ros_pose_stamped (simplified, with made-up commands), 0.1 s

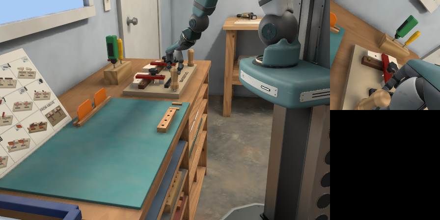R 290 -379 914, 1 -2 -100, 47 -88 3, 17, tips 14 24 124, 15 68 125, 6 45 63. Base. Camera 671 858 1284, -24 -89 -39, -96 27 -3
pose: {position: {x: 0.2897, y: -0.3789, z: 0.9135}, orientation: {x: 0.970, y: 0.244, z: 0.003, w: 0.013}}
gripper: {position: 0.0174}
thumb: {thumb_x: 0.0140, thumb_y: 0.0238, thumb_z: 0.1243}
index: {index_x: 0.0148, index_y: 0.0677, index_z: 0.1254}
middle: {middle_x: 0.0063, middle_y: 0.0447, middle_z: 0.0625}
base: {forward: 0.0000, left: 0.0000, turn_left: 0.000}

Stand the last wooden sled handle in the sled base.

pose: {position: {x: 0.2896, y: -0.3800, z: 0.9127}, orientation: {x: 0.969, y: 0.245, z: 0.005, w: 0.012}}
gripper: {position: 0.0024}
thumb: {thumb_x: 0.0137, thumb_y: 0.0397, thumb_z: 0.1203}
index: {index_x: 0.0171, index_y: 0.0516, index_z: 0.1212}
middle: {middle_x: 0.0063, middle_y: 0.0447, middle_z: 0.0624}
base: {forward: 0.0001, left: 0.0000, turn_left: 0.000}
